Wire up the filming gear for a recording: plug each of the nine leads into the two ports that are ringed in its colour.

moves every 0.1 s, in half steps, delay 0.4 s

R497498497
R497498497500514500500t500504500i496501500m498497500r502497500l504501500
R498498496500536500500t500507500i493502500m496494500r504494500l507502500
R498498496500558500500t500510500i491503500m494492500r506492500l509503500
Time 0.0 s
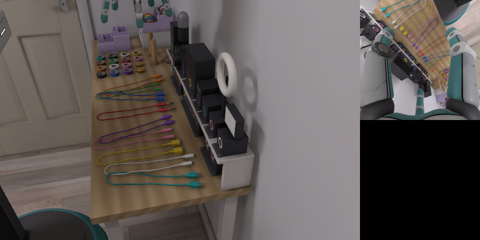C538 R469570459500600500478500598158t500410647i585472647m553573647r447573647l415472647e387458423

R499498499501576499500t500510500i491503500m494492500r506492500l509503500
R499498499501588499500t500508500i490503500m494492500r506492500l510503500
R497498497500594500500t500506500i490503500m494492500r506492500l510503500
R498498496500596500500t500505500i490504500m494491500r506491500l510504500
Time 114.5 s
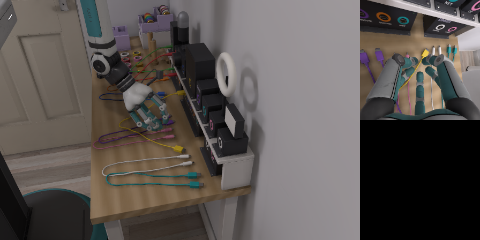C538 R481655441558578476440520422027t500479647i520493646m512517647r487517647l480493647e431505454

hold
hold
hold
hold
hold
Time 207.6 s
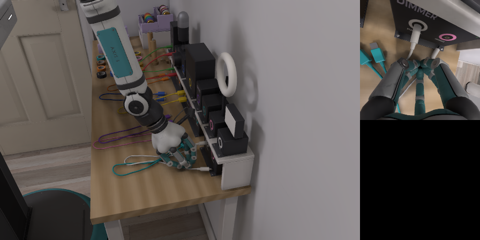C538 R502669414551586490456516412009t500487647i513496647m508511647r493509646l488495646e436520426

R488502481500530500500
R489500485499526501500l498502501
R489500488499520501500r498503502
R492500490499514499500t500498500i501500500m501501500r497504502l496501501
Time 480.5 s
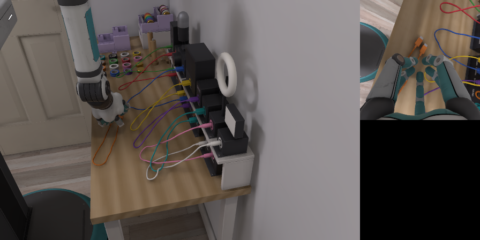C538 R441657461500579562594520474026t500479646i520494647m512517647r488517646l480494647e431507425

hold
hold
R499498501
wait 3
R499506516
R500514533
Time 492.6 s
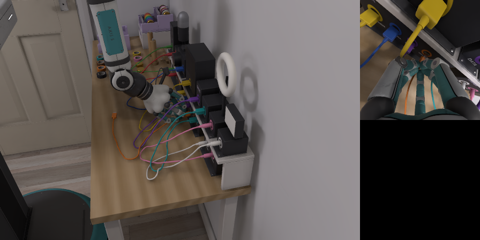C538 R498659465569569521507522403009t500487644i509497643m506509644r493511644l490495644e435515449

R501502499500500500500
R501502499
R501500499
R501498499
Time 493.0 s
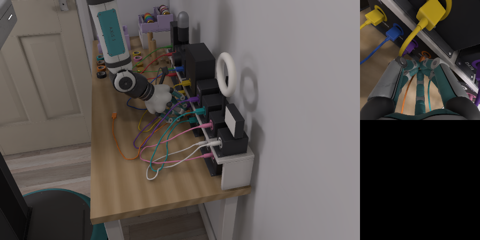C538 R498658464568568526515522404009t500487644i509497643m506509644r493511644l490495644e436515446

R501498499
R501498499
hold
hold
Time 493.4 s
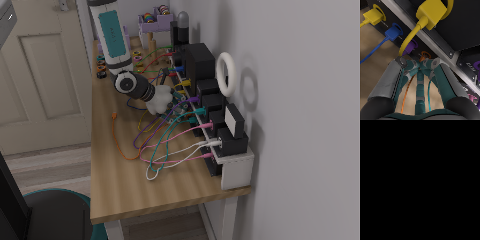C538 R499658464568569526515522404009t500487644i509497643m506509644r493511644l490495644e436516446

hold
R500498500
hold
hold
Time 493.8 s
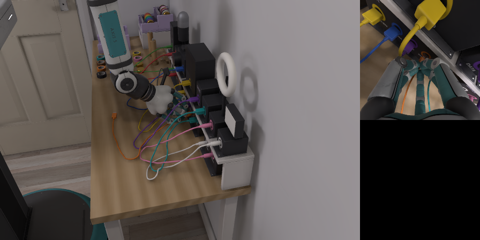C538 R499658464568569526515522404009t500487644i509497643m506509644r493511645l490495644e436516446

hold
R499496499
hold
R499494499
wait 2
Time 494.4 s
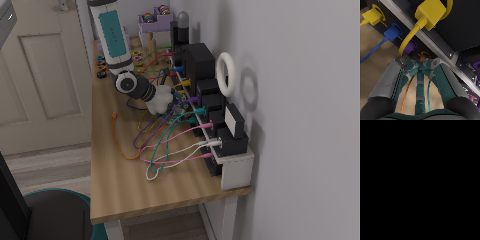C538 R499658464568569526515522404009t500487644i509497643m506509644r493511645l490495644e436516446

hold
hold
hold
R500498500
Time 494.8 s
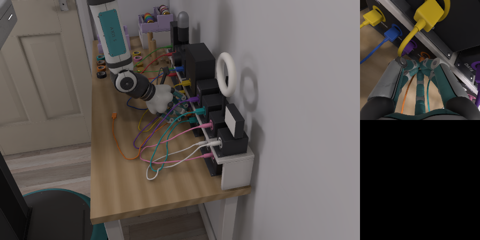C538 R499658464568569526515522404009t500487644i509497643m506509644r493511645l490495644e436515446

R503498500
R503496500l503503498
R503496500i498501499m499498499r502496498l502502499
R504494504501502496500
R505492507504504490500
R505492507505504486500l503502498
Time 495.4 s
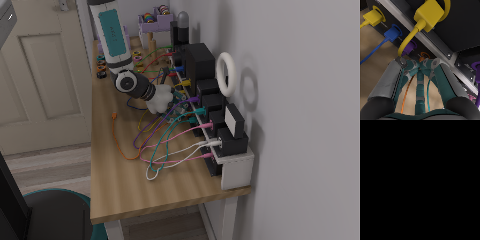C538 R499658464568569526515522404009t500487644i509497643m506509644r493511645l490495644e436515447

R506494505506504481500l503502498
R500498503507506480500m499497499
R496502499507508480500i497501499r503497498l503501499
R496500499507508477500t500497502i505499503m503503503r498502502l496499503
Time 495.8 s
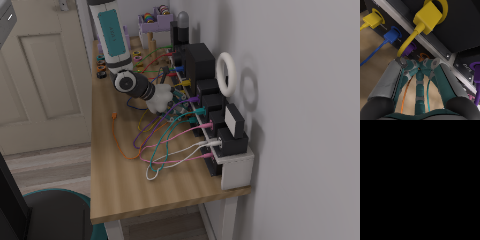C538 R500657465571565526514523404010t500487644i509497644m506510644r491511645l490496644e436516448

R496500499506508478500i503499502m501502501r499501501l497499502
R497500497504504487500t500502499i497501498m498497498r503497498l503501498
Rt500499501i501500501m501500501r499501501l499500501
Rt500502499i497501499m498497499r502498499l503501499
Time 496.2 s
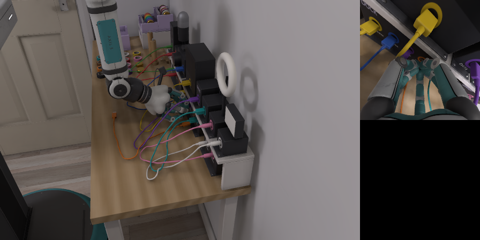C538 R501656466581553525513526404009t500487644i509496644m507509644r493510644l490496644e438523449

Rt500504498i495502497m496495497r503495497l505502497
R497498497t500500501i503499501m501502501r499501501l497500501
R486500495i504499502l496499502
R474500493499502504500
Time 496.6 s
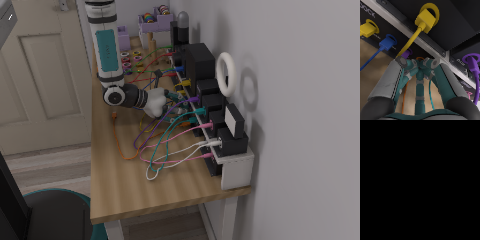C538 R500656465586545524513527405010t500486645i511496645m507510645r493510645l489496645e438526449

R468500490497502516500r499501501
R467498489494502524500
R465498488494504527500
R466498490494504527500
R466498490493504529500
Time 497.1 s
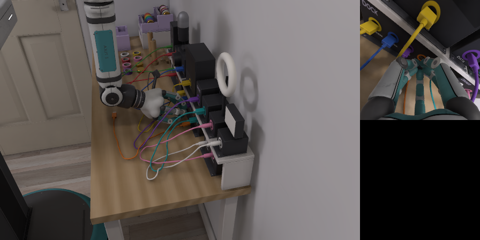C538 R497657464585548523511527404013t500485647i513495646m508512646r492511646l486495646e438524449

R466498490492504527500
R467498492493504526500
R473498492496502523500
R483498492498502514500
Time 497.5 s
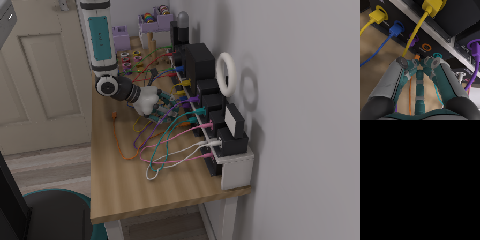C538 R489657462574565519503524403014t500485647i514495647m508512647r491512647l486495647e435514450

hold
hold
hold
hold
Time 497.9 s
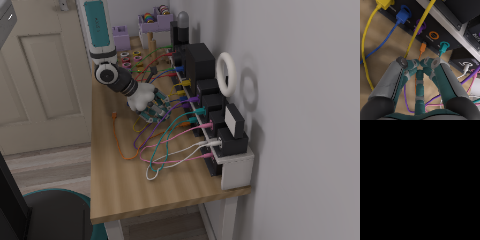C538 R482657460561578514497520402014t500485647i514495647m508512647r491512647l486495647e432507450

R513510501499502501500
R527520503497504506500
R536526505498504509500
R538528505499506507500t500499500i502500500m501501500r499501500l498500500
R537526507500504506500t500496500i505499500m503504500r497504500l495499500
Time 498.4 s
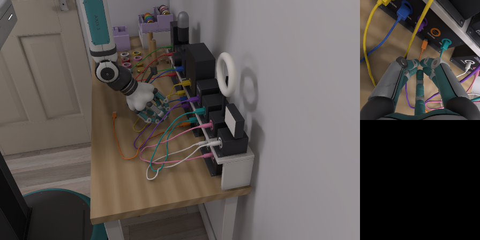C538 R483658460560579513496519402014t500485647i514495647m508512647r491512647l486495647e433508451

R533522505499502504500
R527516503t500497500r498503500
R517514502
R508512500t500499500m502500500
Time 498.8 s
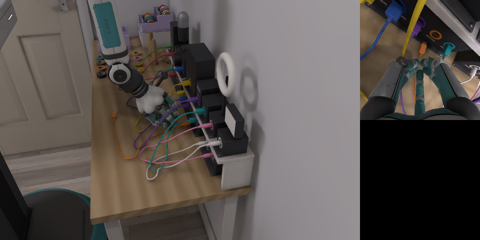C538 R491664462556582510492518402015t500484647i515495647m509512646r491512647l485495646e435514452

R503508500t500501500i499500500m501498500r501499500l501500500
R500506500t500504498i496501498m499496498r502497499l503501499
R499506499t500507497i491503496m496492496r504494497l507503497
R499506499
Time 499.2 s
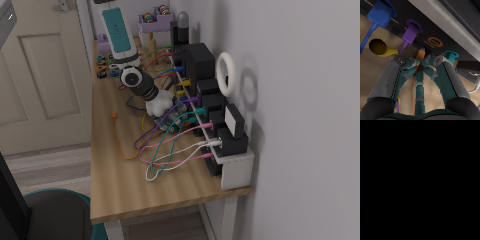C538 R496668462555583509491517402022t500481647i518494647m510517646r489515646l482494646e436518453

R497504497
R496502499t500502499r501497499
R496504499m498498499
hold
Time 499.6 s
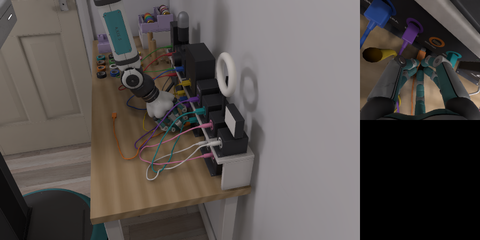C538 R496669462555583509491517402012t500486645i513496644m508511644r493511644l488495644e436519453

hold
Ri498501499m498498499l501502499
R496502499
R493500496
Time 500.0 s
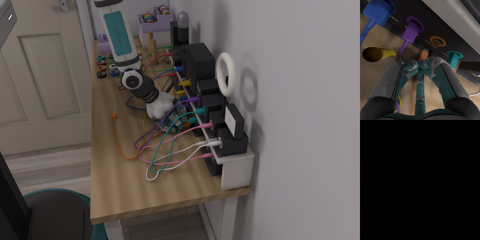C538 R496670462555583509491517402009t500487644i511496643m508510643r494510643l490495643e436519453

R488500495
R483498495
R478496494
R477496493
R475496491l502502499
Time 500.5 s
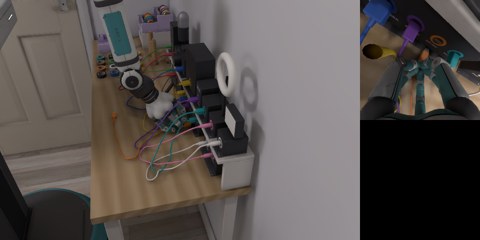C538 R495670462555583509491517402008t500487644i511496643m507510644r494510643l490495643e436519453

R477496493t500500501i500500501m499500500r499500500l500501500
R480498493t500499501i502500501m501501501r499501501l498501501
R484500494i501500501l499501501
R490500496t500501500m500499500r500499500l500501500
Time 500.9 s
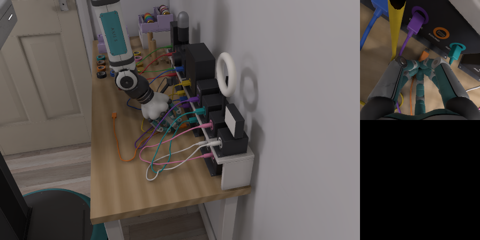C538 R491669461555583509491517402008t500487644i511496643m507510644r494510644l489495643e436518453

R494498497t500499500i501500500m500501500r499500500l499500500
Rt500497501i503499501m502503501r497502501l496500501
R499496499t500493501i507498502m504506502r495506502l493498502
R499494499t500494501i507498502r495506502l492498502
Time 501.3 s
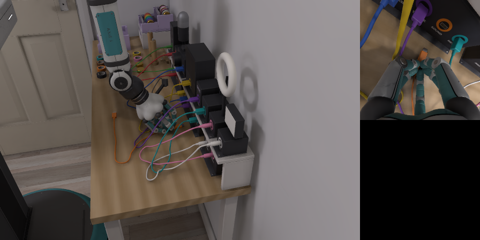C538 R487669460555583509491517402011t500486645i512496645m508511645r493511645l488495644e436517452

R490484496501496499500r495506502l492498502
R484472494501490496500r496505502
R475460491501486493500r499502501
R468458490502484491500r501500500l500500501
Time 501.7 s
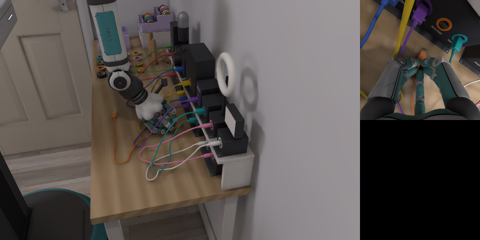C538 R487669460555583509491517402019t500481646i516495646m511514646r491513645l485495645e436517452

R468464490504484493500r501499500l501500500
R475474491503488494500
R487486496
R496494499500498500500
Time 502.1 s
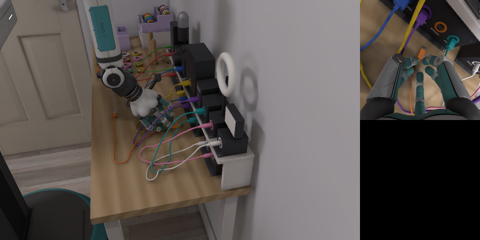C538 R482661459558580515501518402026t500479646i520494647m512516647r487518647l478493647e434510448

hold
hold
hold
R513506501500494500500
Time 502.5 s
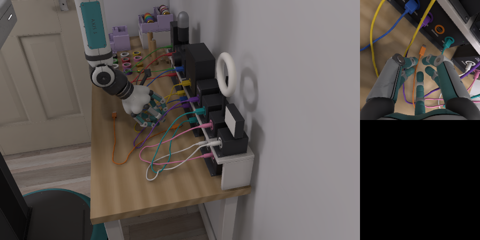C538 R479658458558579519507519402026t500479646i520494647m512516647r488517647l479493647e433507445

R527514506500488500500
R539520508500484500500
R541522508500484500500
R536524508500486500500
R526526507500488500500
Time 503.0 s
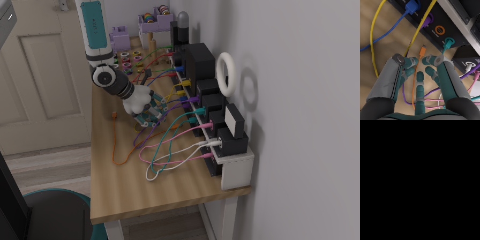C538 R480658458558579520509519402026t500479646i520494647m512517647r488517647l479493647e433508445

R517524505501492499500
R509520502
R504512501
R500508500t500501500i498500500m499499500r501498500l502501500
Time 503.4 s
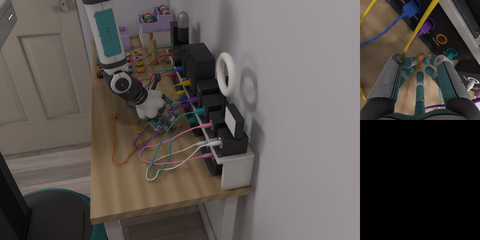C538 R489664460555579527520518404026t500479646i520494647m512517647r488517647l479493647e435514443

R497508500t500502499i496501498m498497498r501497498l502502499
Rt500505498i493502497m496494497r502495498l504503498
R497506500t500505498i492503496m495493496r502494497l504503498
R497506497t500503499i496501498m497496498r501497499l501502499
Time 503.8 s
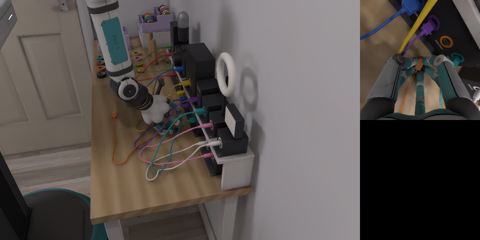C538 R491668461555579529524519405025t500479646i520494647m512517647r489516646l481493646e437519443

R494504497t500502499i497501499m498497499r501497499l501502500
R494504497t500502499i498501499m498498499l501502500
Ri497501499
Rm498498499r499498500l500503500
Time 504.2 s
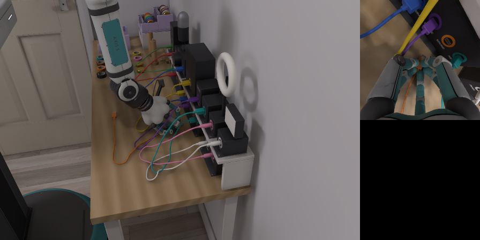C538 R491669461554579529524519405012t500484645i513496644m508511644r493511643l487494643e437520443

Rt500501500i499501499m499499499
Ri499501500
hold
hold
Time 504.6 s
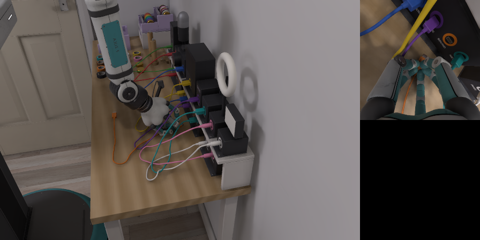C538 R491670461555579529524519405009t500485644i511496643m507510643r495510643l490494643e437521442

Rr499498500
hold
R496500499504500496500t500502500m499498500
R496500499505500491500
R496500499505500488500t500502499i498501499
R496498499505500488500t500502499r499497499l500503500
R497496497504500493500m498498499r500497499l501503500
R497494497t500502499i497501498m498497498r501496498
